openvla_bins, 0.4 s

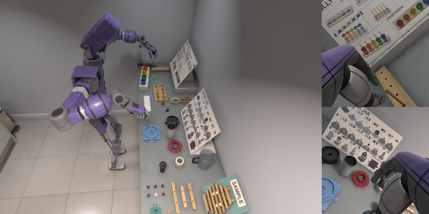R -132 64 1149, -4 69 72, 99 -5 10, 56, tips 15 11 124, 24 82 125, 6 82 126, -10 40 66. L -78 -508 1940, 5 70 71, -100 -2 9, 8, tips 15 -30 124, 16 -63 126, 7 -43 74, -10 -41 66. Base. Camera 2070, 4 -69 -72

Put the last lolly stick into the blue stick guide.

128 128 128 128 128 128 148 128 128 128 128 128 128 128 128 128 128 128 128 133 136 128 128 128 128 21 128 128 128 128 128 128 128 128 128 128 128 128 128 128 128
